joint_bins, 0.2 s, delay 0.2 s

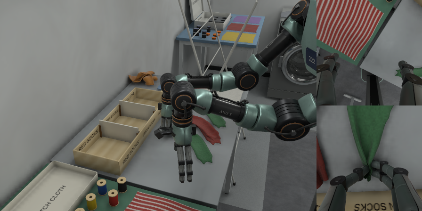R joints 34 6 58 5 -92 -65, 591 -291 17, 0 0 -100, 47 88 0, 2, tips 0 -8 143, 12 11 145, -12 11 145. L joints 44 -17 64 -13 -109 98, 613 96 162, 0 0 -100, 0 -100 0, 126, tips 0 75 145, 12 -74 147, -12 -74 147. Torso joints 791. Base. Camera 774 839 800, -11 -86 -50, -99 13 -1

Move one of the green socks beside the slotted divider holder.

128 128 128 128 128 128 0 128 128 128 128 127 128 128 128 128 128 128 127 128 128 128 255 128 128 128 128 128 128 128 128 128 130 128 128 128
